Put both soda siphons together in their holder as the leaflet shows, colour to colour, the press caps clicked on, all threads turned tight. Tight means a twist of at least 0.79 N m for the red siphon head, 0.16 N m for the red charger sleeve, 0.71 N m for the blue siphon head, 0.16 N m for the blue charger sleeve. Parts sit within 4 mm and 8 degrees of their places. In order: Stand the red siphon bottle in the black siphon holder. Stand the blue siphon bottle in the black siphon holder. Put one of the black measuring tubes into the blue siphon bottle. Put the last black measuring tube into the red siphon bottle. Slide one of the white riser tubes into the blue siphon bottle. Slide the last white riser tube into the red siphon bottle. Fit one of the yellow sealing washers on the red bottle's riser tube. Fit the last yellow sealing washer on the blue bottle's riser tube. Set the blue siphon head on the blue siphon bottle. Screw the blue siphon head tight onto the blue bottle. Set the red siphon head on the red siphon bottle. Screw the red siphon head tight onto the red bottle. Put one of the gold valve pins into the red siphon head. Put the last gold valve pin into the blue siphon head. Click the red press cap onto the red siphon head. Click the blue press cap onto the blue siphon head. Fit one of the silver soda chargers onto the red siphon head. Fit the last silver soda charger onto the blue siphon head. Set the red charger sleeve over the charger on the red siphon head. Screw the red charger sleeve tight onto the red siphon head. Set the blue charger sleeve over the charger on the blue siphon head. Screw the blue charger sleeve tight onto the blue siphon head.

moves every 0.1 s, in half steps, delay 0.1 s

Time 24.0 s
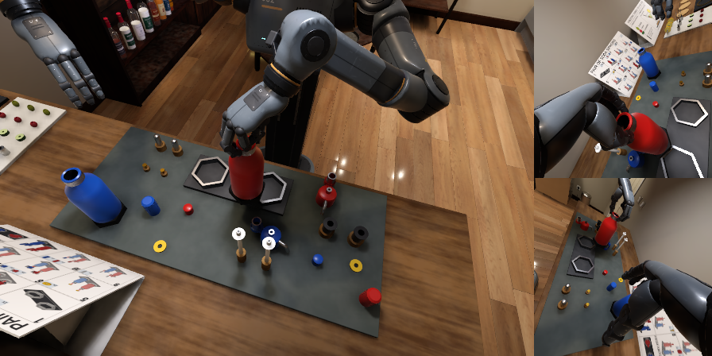C556 R400598380500600500568501426096t517487622i529606623m506607625r482607621e398581476 L498603344500600500584500555031t517478623i526430625m506431625r487458557e595597375

L547528539503498499500
L537530532503498499500e548514521
L528530524
L520528518
L516522513
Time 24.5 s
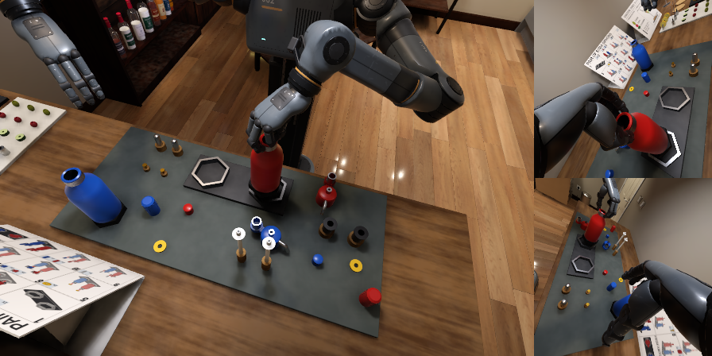C556 R400598380500600501568501426096t517487622i529606623m506607625r482607621e398581476 L507611351501600501583499556031t517478623i526430625m506431625r487458557e606601380

L509514509
hold
L501500503
hold
hold
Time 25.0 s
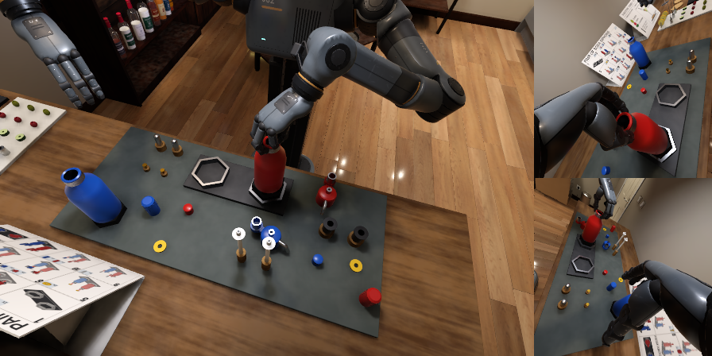C556 R400598380500600501568501426096t517487622i529606623m506607625r482607621e398581476 L508614353501600501583499556031t517478623i526430625m506431625r487458557e609603382

hold
hold
hold
L499498502
L499500502498502499500
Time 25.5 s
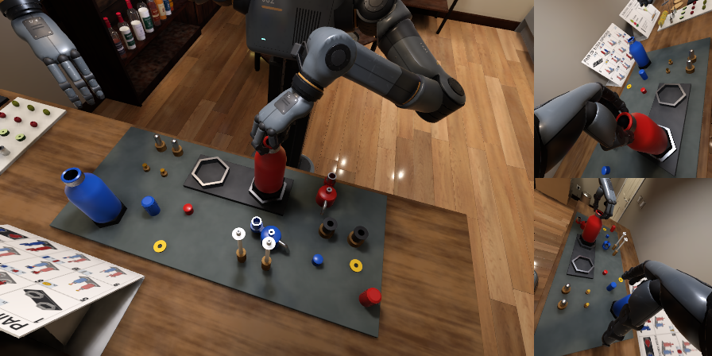C556 R400598380500600501568501426096t517487622i529606623m506607625r482607621e398581476 L508614353501600501583499556031t517478623i526430625m506431625r487458557e609603382

L501504503
L501506503
L502510501
L500512500
L499516502
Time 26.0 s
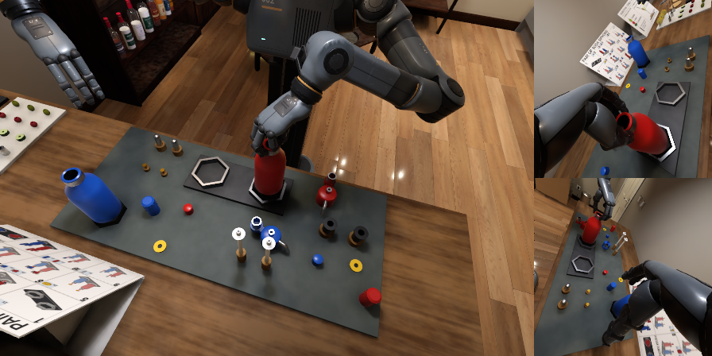C556 R400598380500600501568501426096t517487622i529606623m506607625r482607621e398581476 L508617353501600500584499555031t517478623i526430625m506431625r487458557e609604382

L499516502t504474493r500499499
L502514501
L502510501
L502508501
L499504502
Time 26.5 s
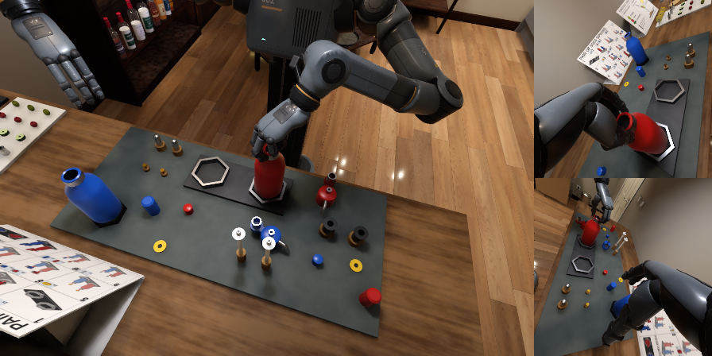C556 R400598380500600501568501426096t517487622i529606623m506607625r482607621e398581476 L508621353501600500584499555031t518478624i526430625m506431624r486457556e610606384

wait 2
L500504500t502480495i499511498m500510497
Lt500493499i500504499m500503499
Lt500501500i500499500m500499500
L500504500500500500500t500501500i500499500m500499500
Lt500502500i500498500m500498500
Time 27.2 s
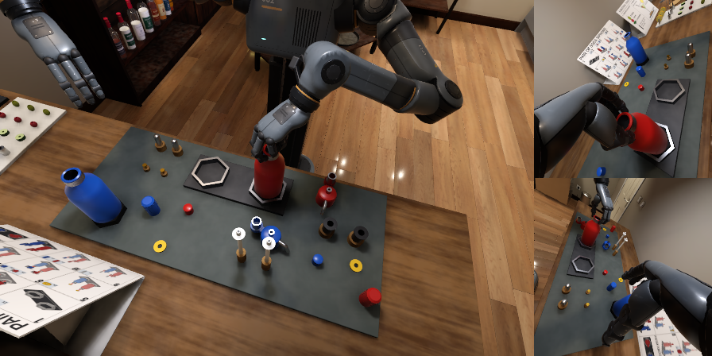C556 R400598380500600500568501426096t517487622i529606623m506607625r482607621e398581476 L508621353501600500584499555033t517479624i526429625m506430625r486457556e610606384

Lt500502500i500498500m500498500
L502500501t500505500i501494500m500494500r500501502
Lt500509500i501490500m500490500r500501505
Lt500507500i501492500m500491500r500501505
Lr500501505
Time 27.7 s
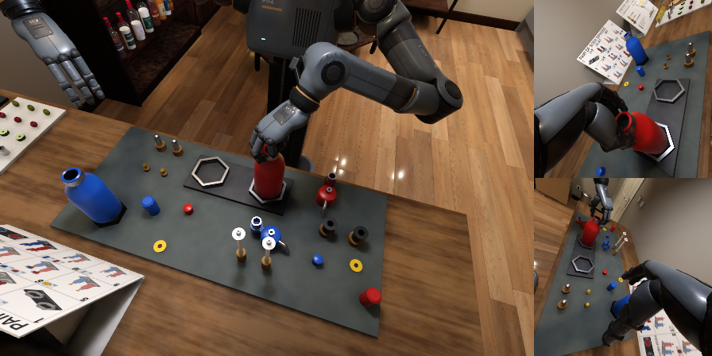C556 R400598380500600500568501426096t517487622i529606623m506607625r482607621e398581476 L508622353501600500584499555046t517485624i526423625m506423625r487458558e610606384

Lr500501505
Lr500501505
L500498500
L500490500t500499500
L500480500
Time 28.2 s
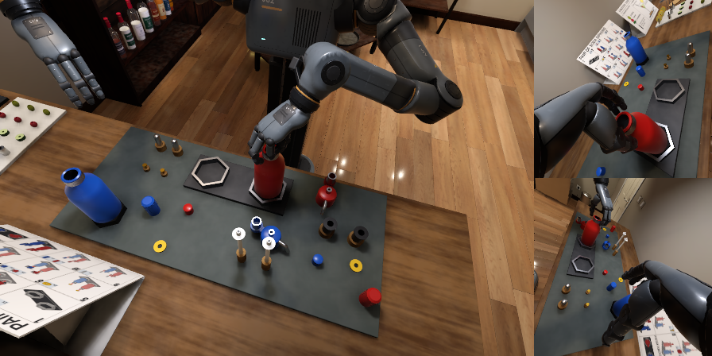C556 R400598380500600500568501426096t517487622i529606623m506607625r482607621e398581476 L508622353501600500584499555055t517489624i527418625m506418625r487459566e610606384

L500470500
L500464500
L502468501
L500472500
L500484500
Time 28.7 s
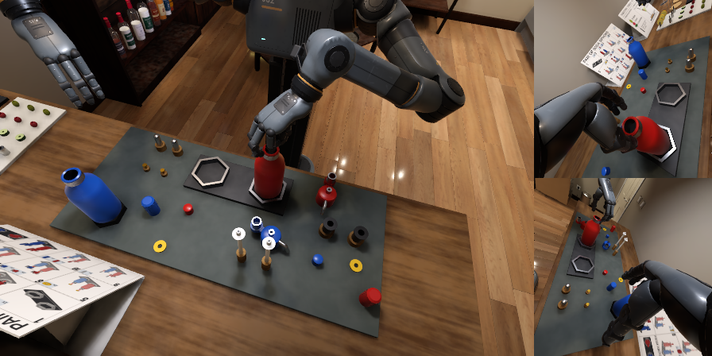C556 R400598380500600500568501426096t517487622i529606623m506607625r482607621e398581476 L508614353501600500584499555054t517489624i527418625m506418625r487459567e609603382

hold
hold
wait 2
Rr501492501
Rr503463497
Rr505438472
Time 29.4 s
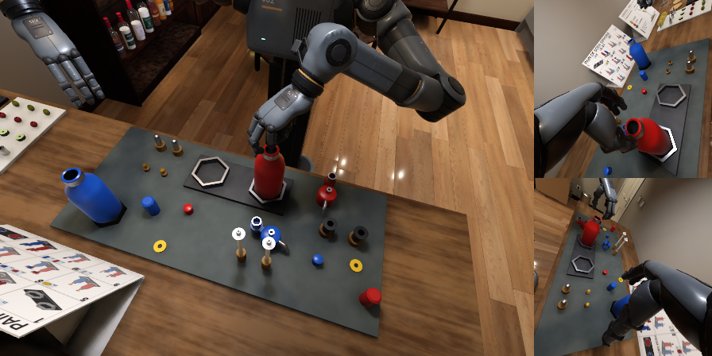C556 R400598380500600500568501426096t517487622i529606623m506607625r483602622e398581476 L508612353501600500584499555054t517489624i527418625m506418625r487459567e608602381

Rr504446451
Rr502472455
Rr500493475
hold
Rr500500494
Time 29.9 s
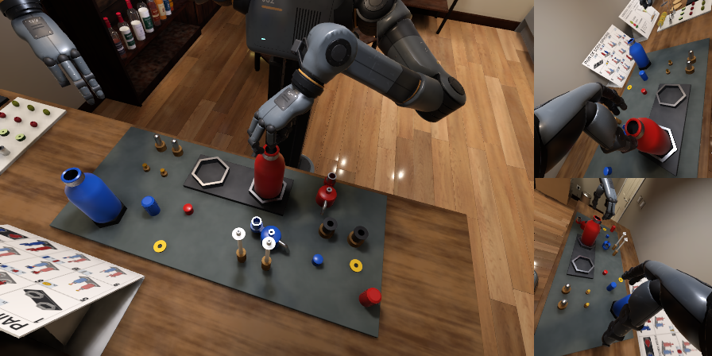C556 R400598380500600500568501426096t517487622i529606623m506607625r487539571e398581476 L508612353501600500584499555054t517489624i527418625m506418625r487459567e608602381

R497506480t500505501i499495501m500494500 L520494493500504500500
R495520443t500511502i499489501m500489500 L557484479500510500500
R497530414t500513502i499489501m500488500 L584476464500512500500
R500532404500500500500t500512501i499488500m500488500 L591474459500514500500
R498530408i499488500m500488500 L593474460500516500500
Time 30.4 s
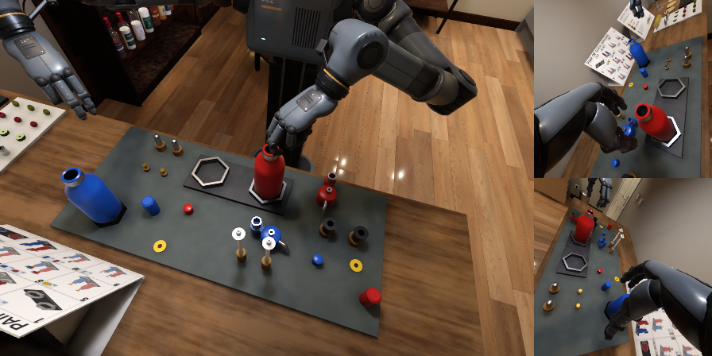C556 R399602367500600501568501426081t517497624i528595625m506596625r487540567e399585465 L521608348501600500587499549054t517488624i527418625m506418625r487459567e616600385

R495528417i499489500m500488500 L591474463502516501500
R495526426t500503498i500496500m500495500 L587472466500514500500
R496526432t500508499i500497500m500496500 L584472466501514498500
R497524439500500500500t500506500i500496499m500496499r500500499 L583474465501514498500
R498524446t500501500i500498500m500498500r500501500 L580478466501514498500
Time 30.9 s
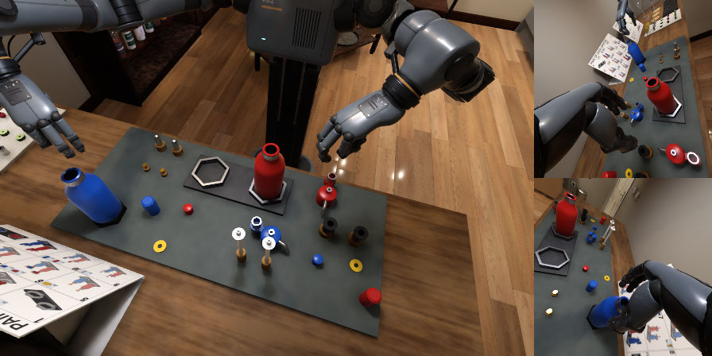C556 R398610346500600501568500427059t517508623i527583625m506583625r487540567e406588442 L545601338501600500594499535054t517488624i527418625m506418625r487459567e627597393

R498524453t500501500r500501500 L571480470501512498500
R497522464t500511499i500496500m500496499r500500499 L564482475501510498500
R498520474497500501500t500502500i500501500m500501500r500499500 L555486478500508500500
R498518483m500501500 L550492479500506500500
R499514490t500496500r500500501 L541498484
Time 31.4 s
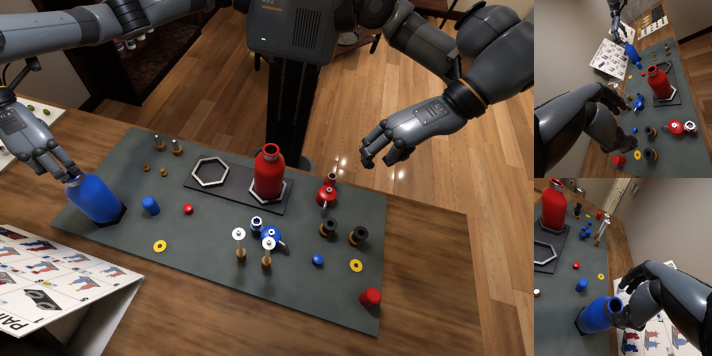C556 R398616336501600501568500427050t517514623i527580625m506580624r487540566e414586430 L563596331500600500597500525054t517488624i527418625m506418625r487459567e630594396

Ri500501500 L532506488
L520510493
L508504498
L503500499
hold
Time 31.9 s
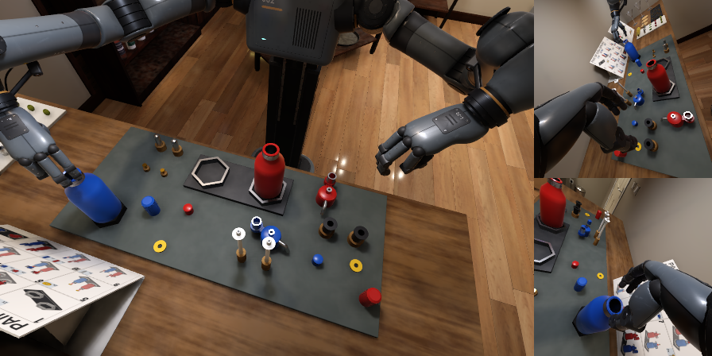C556 R397617335500600500568500427054t517511623i527582625m506582624r487540567e415586428 L569597328500600501597499525054t517488624i527418625m506418625r487459567e631594397

hold
hold
R500514500
R497526501
R497528501
R499524502
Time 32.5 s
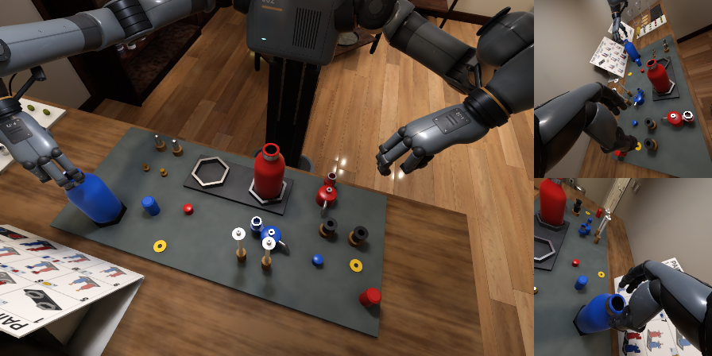C556 R397620335500600500568500427054t517511623i527582625m506582624r487540567e415587429 L569597328501600501597499525054t517488624i527418625m506418625r487459567e631594397

R500520500
R500512500
R502506501
hold
R500500500
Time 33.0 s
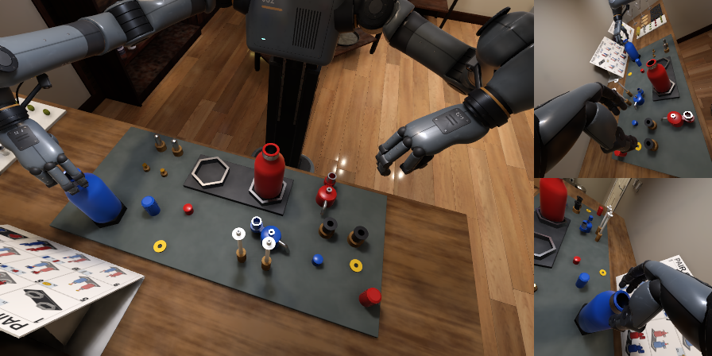C556 R397624335500600500568500427054t517511623i527582625m506582624r487540567e415589429 L569597328501600501597499525054t517488624i527418625m506418625r487459567e631594397

Rt500504500i500497500m500498500
Rt500506500i500495500m500495500
hold
Rt500504500i500495500m500495500
Rt500504500i500495500m500496500
Ri500495500m500496500
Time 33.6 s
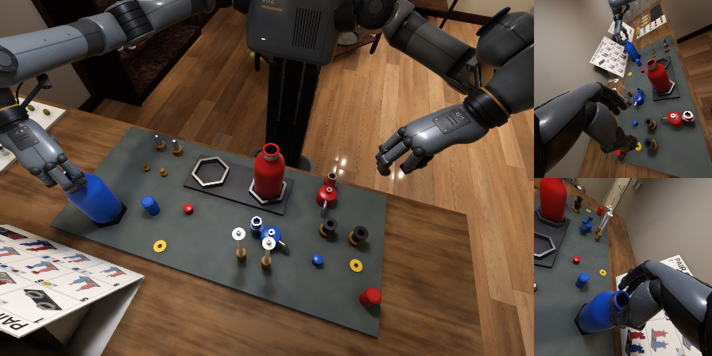C556 R397624335500600500568500427042t517517623i526576625m506576624r487540567e415589429 L569597328501600501597499525054t517488624i527418625m506418625r487459567e631594397

Rt500503500i500495500m500496500
Rt500503500i500495500m500496500
Rt500499500i500495500m500496500
Ri500499500m500496500
Rt500509499i500496499m500497499r500500499
Rt501520496i499492498m500494498r500500497
Rt502528493i499488497m500490496
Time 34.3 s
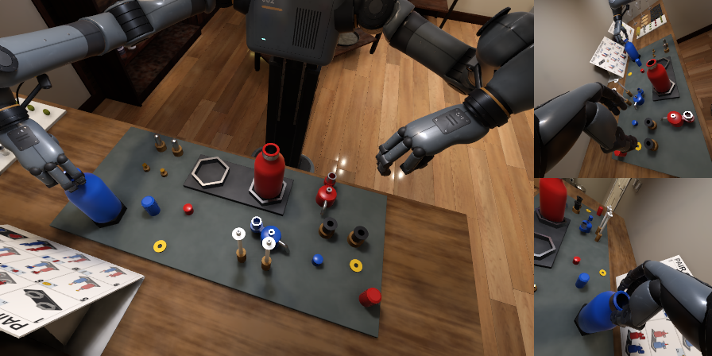C556 R397624335500600500568500427035t517519623i526570625m506570624r487540567e415589429 L569597328501600501597499525054t517488624i527418625m506418625r487459567e631594397

Rr500500497
Rt502526493i499486496m500488496r500500497
Rr500500497 L500500500
Rr500500497
R500498500
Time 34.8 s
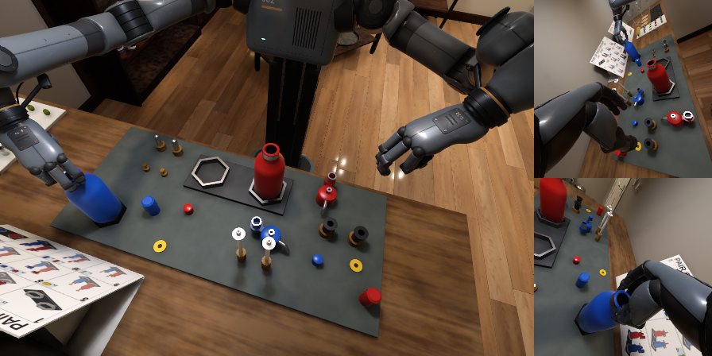C556 R397624335500600500568500427031t517522623i526569624m506570624r487540562e415589429 L569597328501600501597499525054t517488624i527418625m506418625r487459567e631594397

R500488500r500500497
R500474500
R500458500
R504448502t504526493r500501498
R514444508
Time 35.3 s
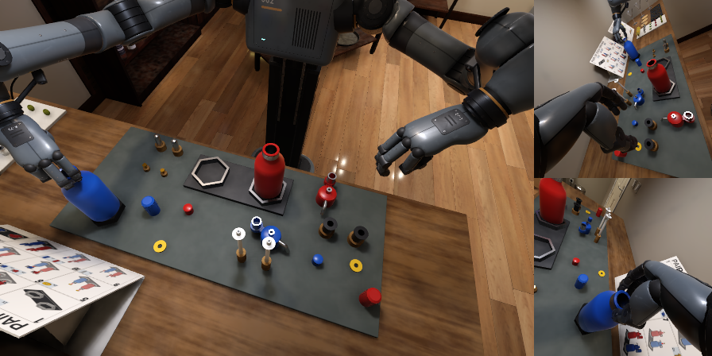C556 R397620335500600500568500427031t516522623i526569624m506570624r487540558e415587429 L568597328501600501597499525054t517488624i527418625m506418625r487459567e631594397

R526448514500502500500e481492522
R539448521r500502499e475498537
R552446526500502500500e474500538
R570452534500504500500
R586462543500504500500
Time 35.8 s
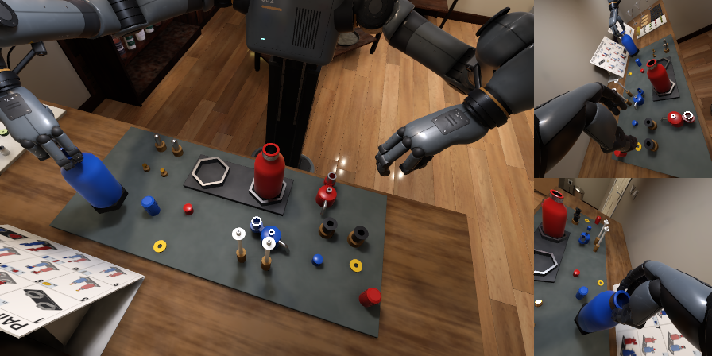C556 R407605339500600500566500425031t517522624i526569624m506570624r486543556e409586438 L568597328501600501597499525054t517488624i527418625m506418625r487459567e631594397

R595476547501504498500
R598486547501504498500
R599494548
R598496547501504498500
R596498546
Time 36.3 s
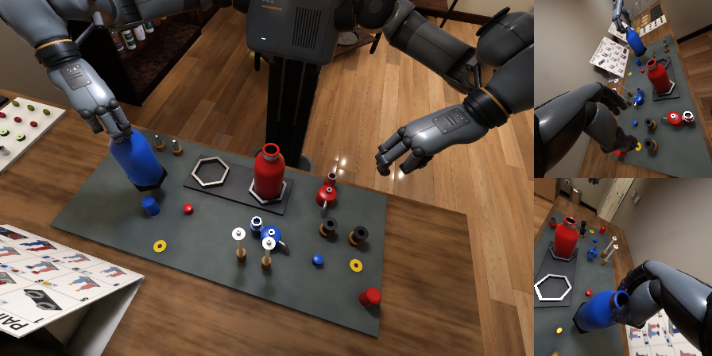C556 R430601350499600501564501423031t517522624i526569624m506570624r486543556e404589447 L569597328501600501597499525054t517488624i527418625m506418625r487459567e631594397

R592502544499502497500e492502523
R583508541498504499500
R574516536
R562524529501502498500
R551530523
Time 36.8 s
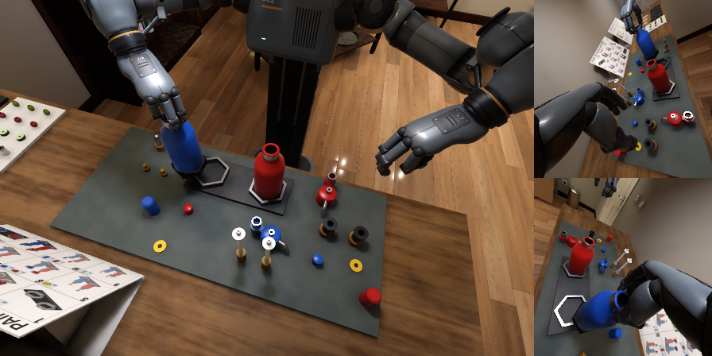C556 R454604362499600500561500421031t517522624i526569624m506570624r486543556e402591453 L569597328501600501597499525054t517488624i527418625m506418625r487459567e631594397

R540532519
R530530516500500500500
R521524512
R514518508
R507508504
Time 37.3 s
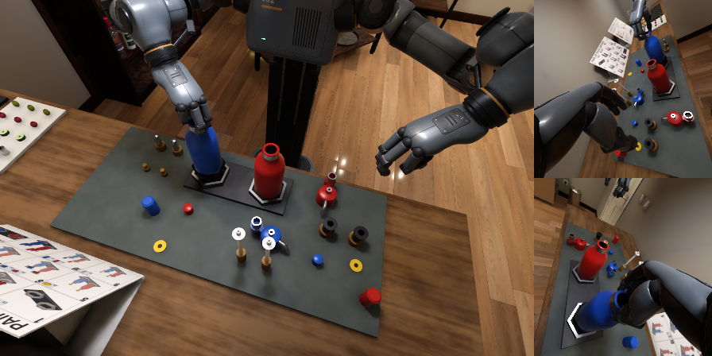C556 R464612367500600501560501420031t517522624i526569624m506570624r486543556e402595455 L569597328501600501597499525054t517488624i527418625m506418625r487459567e631594397

hold
hold
hold
hold
hold
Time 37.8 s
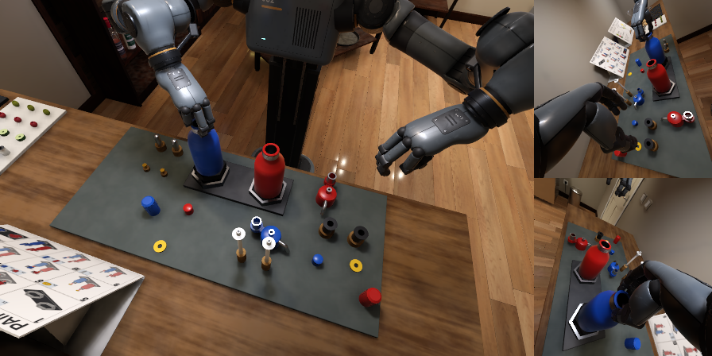C556 R465614367500600501561500420031t517522624i526569624m506570624r486543556e402595456 L569597328501600501597499525054t517488624i527418625m506418625r487459567e631594397

R502498501
hold
hold
hold
R499498502
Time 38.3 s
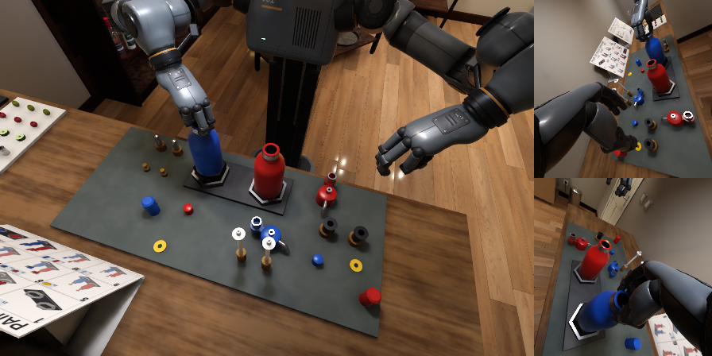C556 R465614367500600501561500420031t517522624i526569624m506570624r486543556e402595456 L569597328501600501597499525054t517488624i527418625m506418625r487459567e631594397

R498500504
R501504503
R501506503500502500500
R502510501
R500514500
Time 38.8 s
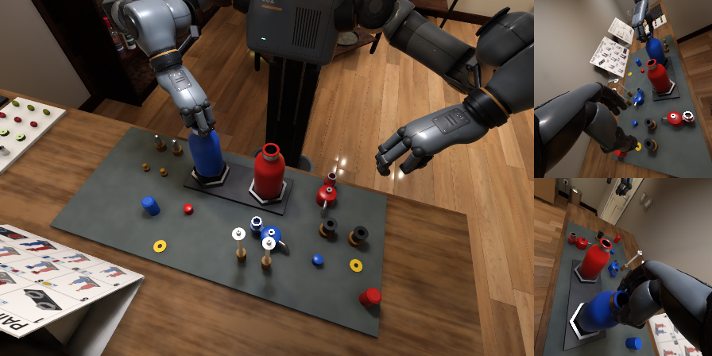C556 R465615367500600501560500420031t517522624i526569624m506570624r486543556e402596456 L569597328501600501597499525054t517488624i527418625m506418625r487459567e631594397

R500516500
R499516502
R501514503
R502510501
R502506501
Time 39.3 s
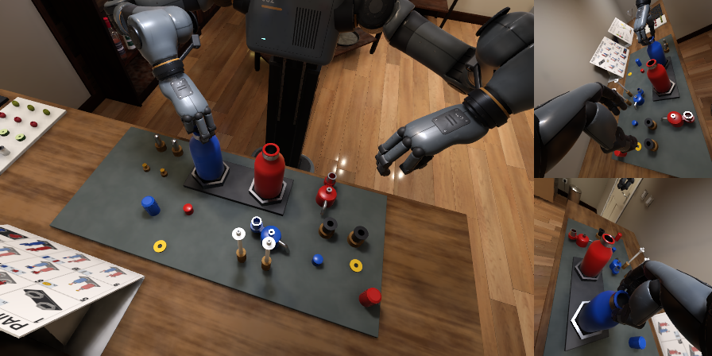C556 R465620367500600501560501420031t517522624i526569624m506570624r486543556e402598458 L569597328501600501597499525054t517488624i527418625m506418625r487459567e631594397

R500504500
hold
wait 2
R500504500t502520495i499490498m500490497
Rt501507499i500497499m500497499
R499502502t500499500i500501500m500501500
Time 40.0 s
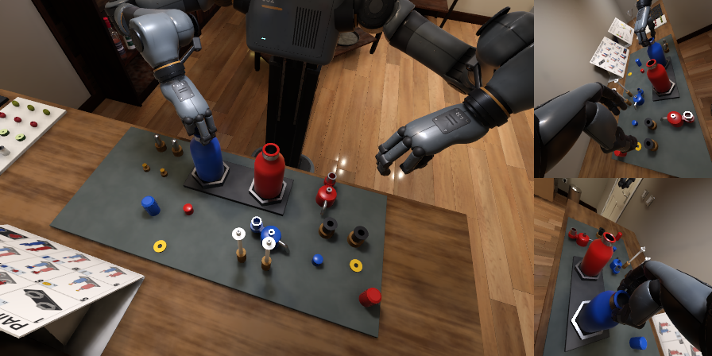C556 R465621367500600500560500420031t517522624i526569624m506570624r486543556e402598458 L569597328501600501597499525054t517488624i527418625m506418625r487459567e631594397

Rt500499500i500501500m500501500
Rt500498500i500501500m500502500
Rt500498500i500502500m500502500
Rt500495500i501506500m500506500r500499502
Rt500492500i501511500m500509500r500499505
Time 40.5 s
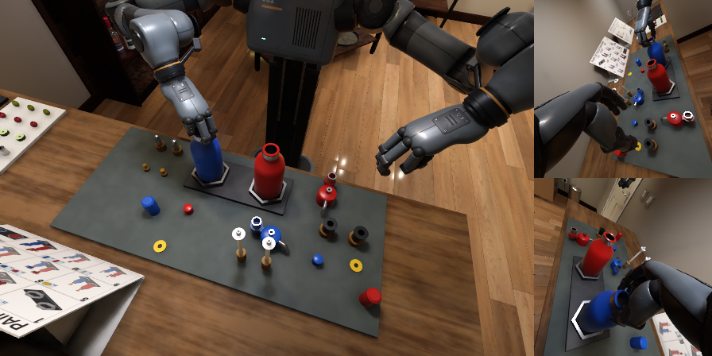C556 R465622367500600501560500420038t517519624i526572625m506573625r486543556e402598458 L569597328501600501597499525054t517488624i527418625m506418625r487459567e631594397

Ri501509500r500499505
Rt500496500r500499505
Rr500499505
Rr500499505
R500498500
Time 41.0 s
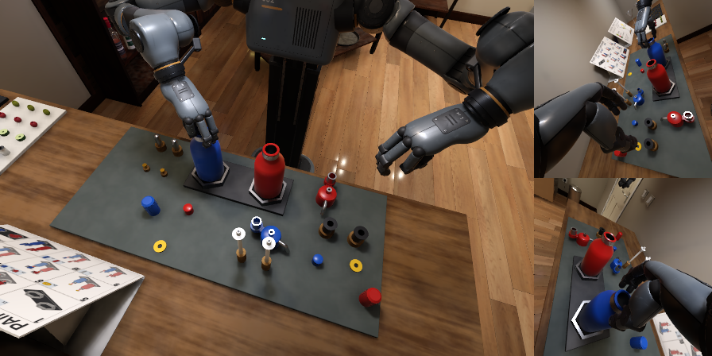C556 R465622367500600501560500420054t517511624i527582625m506582625r487541565e402598458 L569597328501600501597499525054t517488624i527418625m506418625r487459567e631594397

R500490500
R500480500
R500470500
R500464500
R500466500
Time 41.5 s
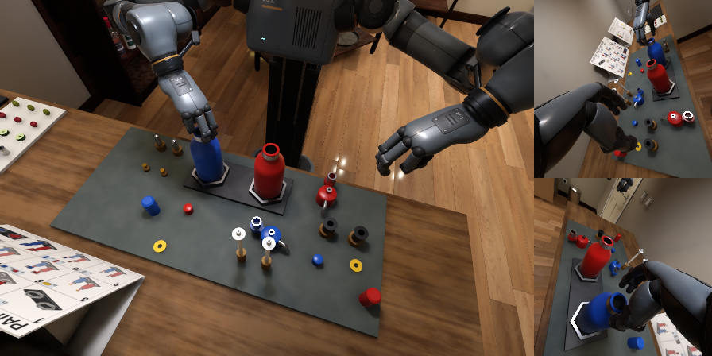C556 R465617367500600501560500420054t517511624i527582625m506582625r487541566e402597457 L569597328501600501597499525054t517488624i527418625m506418625r487459567e631594397

R500474500
R499486502
hold
R500498500
hold
hold
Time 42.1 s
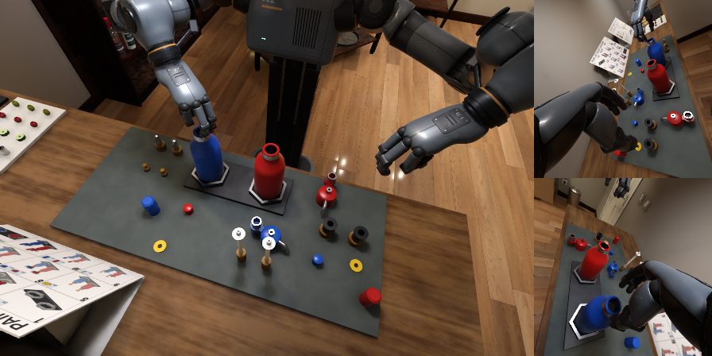C556 R465612367500600501560500420054t517511624i527582625m506582625r487541566e402595455 L569597328501600501597499525054t517488624i527418625m506418625r487459567e631594397

R461488508500498500500 L484540496t499498500i500502500m500502500
R421478516500496500500 L468582492t500496500
R403474520501494498500 L459598491t500498500
R403474520501494498500 L459594491t500496500i500502500m500502500
R405474519502496501500 L464592491t500501500i500501500m500501500
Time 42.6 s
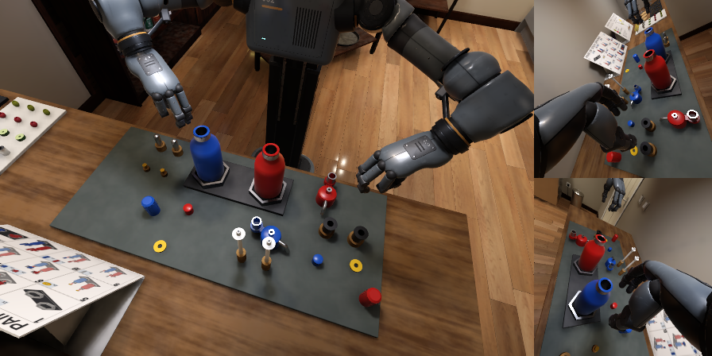C556 R449608370501600500563500422054t517511624i527582625m506582625r487541566e400592464 L562614327501600501597499525050t517486624i527420625m506420625r487459567e630600397

R407474520502496501500 L466588491i500499500
R410474519502494501500 L470580493i500499500m500499500
R410476519e497482521 L470572493
R413476518502496501500e498480517 L472564494
R421478516500496500500 L475556496
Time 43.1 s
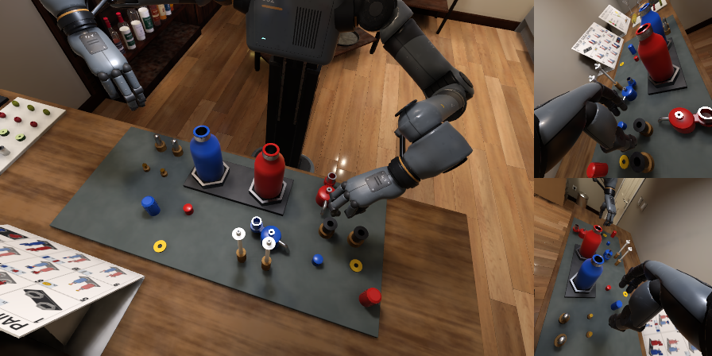C556 R423601376501600501566500425054t517511624i527582625m506582625r487541566e398587473 L553636324501600501597499524050t517487624i527420625m506420625r487459567e626610398

R429480513500496500500 L481546497501500498500
R436486513 L484540496
R444490510501498503500 L487532495
R453494511 L489522499
R463502509 L496510500
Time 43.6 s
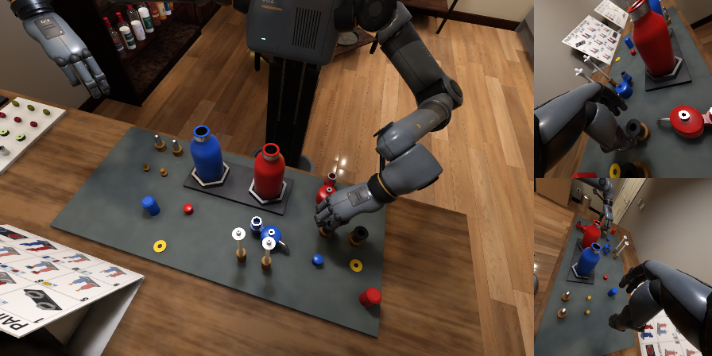C556 R404597379500600501568500427054t517511624i527582625m506582625r487541566e398585474 L548648323502600502597498524050t517487624i527420625m506420625r487459567e621615397

R471508507 L500504500
R485506503 L500500500
R496502500
hold
hold
